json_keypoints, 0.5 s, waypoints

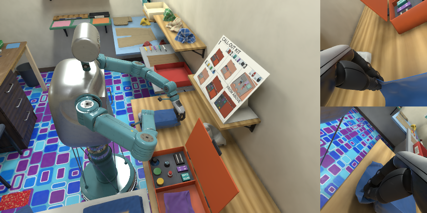R 323 -80 77, 0 4 -100, -3 100 4, 0, tips 13 40 125, 21 46 124, 4 48 126. L 562 -80 76, 1 -8 -100, -47 88 -7, 0, tips 12 -44 125, 22 -49 125, 2 -47 125. Base. Camera 234 -949 1012, 17 73 -66, 97 -23 0
{"right": {"points": [323.1, -84.7, 196.5, 323.1, -89.8, 76.1, 322.6, -69.8, 77.0], "thumb": [13.1, 39.8, 124.7], "index": [20.9, 45.8, 124.1], "middle": [4.4, 47.6, 125.7]}, "left": {"points": [561.6, -70.8, 195.6, 557.6, -71.2, 75.2, 567.0, -88.8, 76.6], "thumb": [12.3, -44.4, 125.0], "index": [21.9, -49.0, 125.3], "middle": [2.4, -47.3, 125.3]}, "base": [0.0, 0.0, 0.000]}

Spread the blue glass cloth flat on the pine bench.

{"right": {"points": [323.6, -16.8, 214.6, 323.3, -36.3, 95.7, 322.7, -16.3, 94.2], "thumb": [19.1, 69.7, 110.8], "index": [18.5, 29.0, 115.2], "middle": [5.0, 37.2, 119.9]}, "left": {"points": [562.3, -5.1, 212.2, 558.2, -18.4, 92.5, 567.0, -36.0, 95.9], "thumb": [18.8, -75.8, 110.3], "index": [17.8, -27.7, 115.1], "middle": [5.0, -37.9, 120.2]}, "base": [0.0, -0.1, 0.000]}
